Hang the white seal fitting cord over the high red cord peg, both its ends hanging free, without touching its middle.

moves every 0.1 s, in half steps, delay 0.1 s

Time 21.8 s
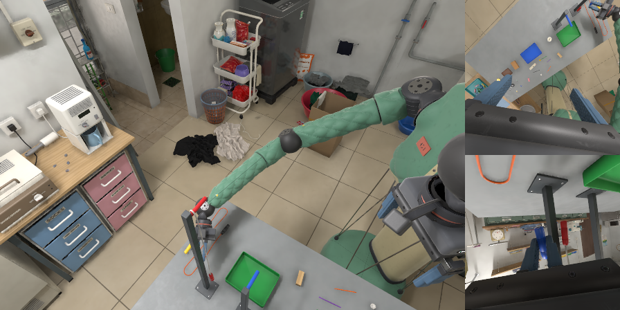C548 R457778357493537407600507495014e562728480 L565616301500600500489500599110e682575252

hold
hold
hold
R503490517
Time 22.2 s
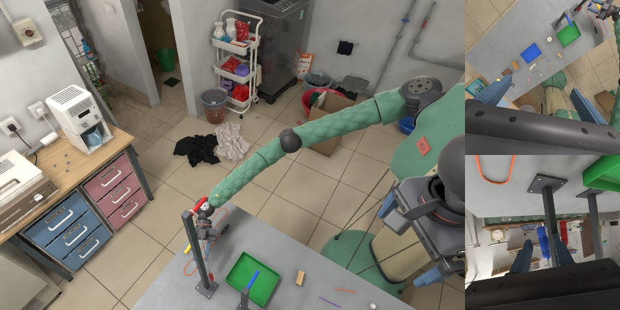C548 R457778357493537407600507495038e562728480 L565616301500600500489500599110e682575252

R505482538e496490517
R509470567
R516456592
R522450608
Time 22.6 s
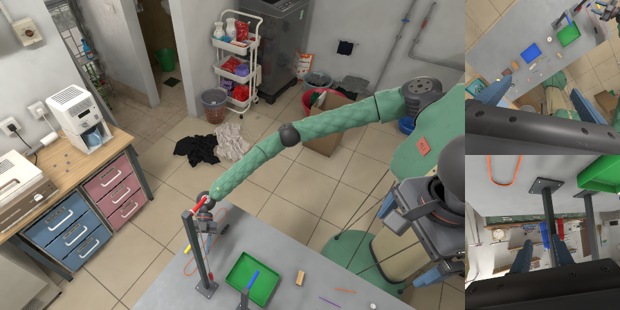C548 R458774366493537407600507495038e562726489 L565616301500600500489500599110e682575252

R528450607
R530454594
R528462575
R521474551
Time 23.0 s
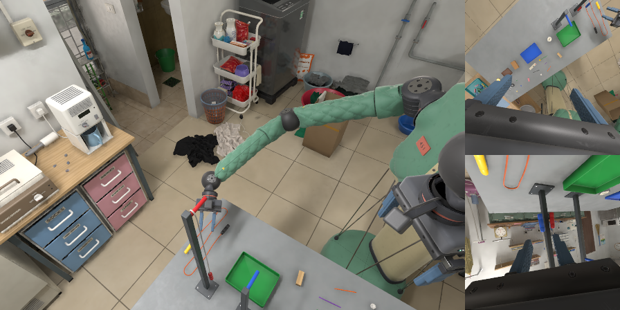C548 R463765386492537407600507495038e566723512 L565616302500600500489500599110e682575251

hold
R504494505
R502496501
L503496502
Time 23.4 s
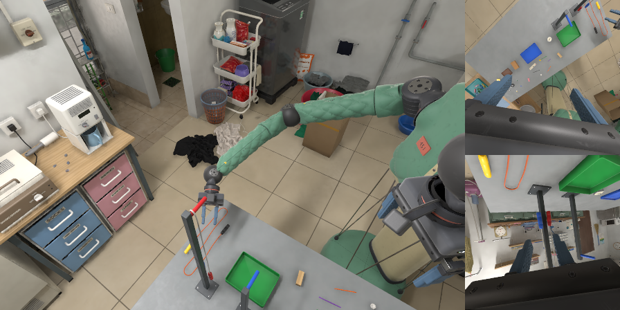C548 R465763390493537407600507495038e568722519 L565616301500600500489500599110e682575251

hold
R503494502
L504496505
hold
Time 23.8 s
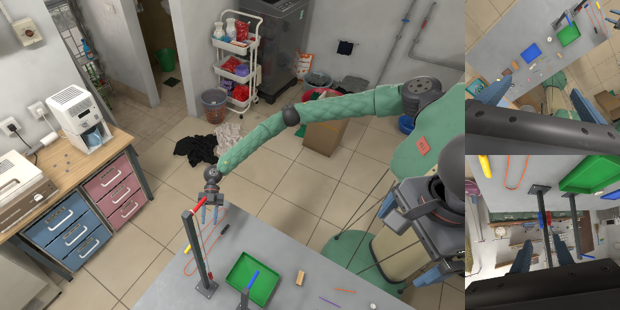C548 R465763390493537407600507495038e568722519 L565616301500600500489500599110e682575251

hold
hold
hold
hold
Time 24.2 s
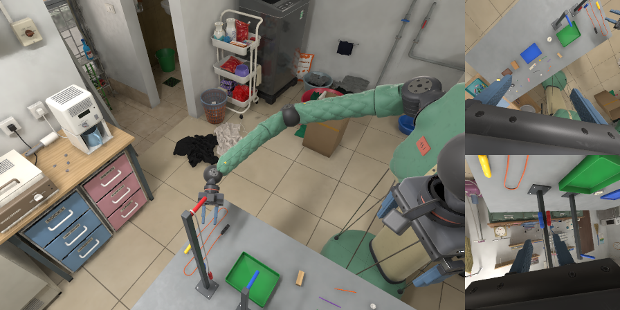C548 R465763390493537407600507495038e568722519 L565616301500600500489500599110e682575251

R503496502 L505496503
hold
hold
hold
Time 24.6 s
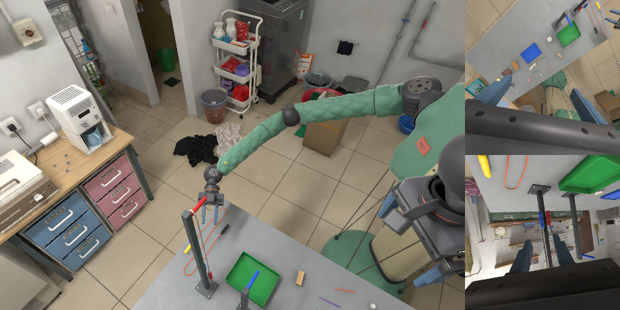C548 R465763390493537407600507495038e568722519 L565616301500600500489500599110e682575251

hold
hold
hold
hold
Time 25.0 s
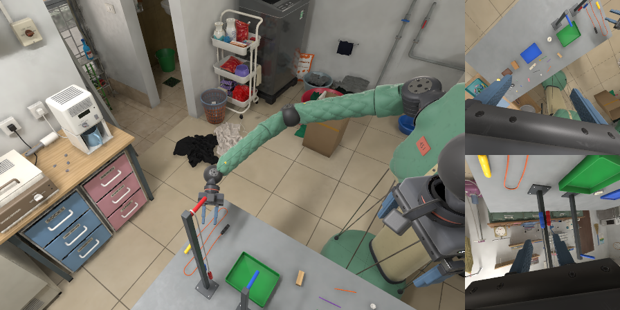C548 R465763390493537407600507495038e568722519 L565616301500600500489500599110e682575251

hold
hold
hold
hold
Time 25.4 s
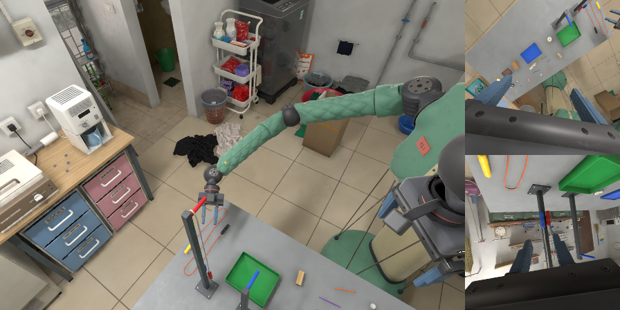C548 R465763390493537407600507495038e568722519 L565616301500600500489500599110e682575251

hold
hold
hold
hold
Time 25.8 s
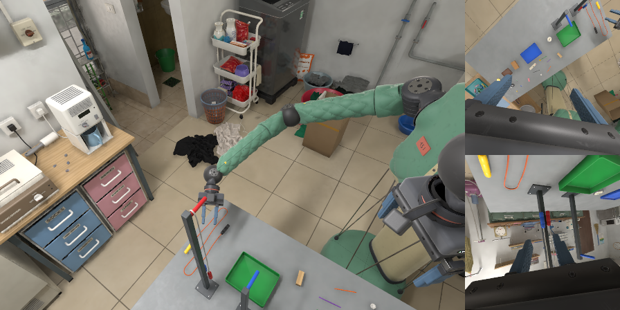C548 R465763390493537407600507495038e568722519 L565616301500600500489500599110e682575251

done
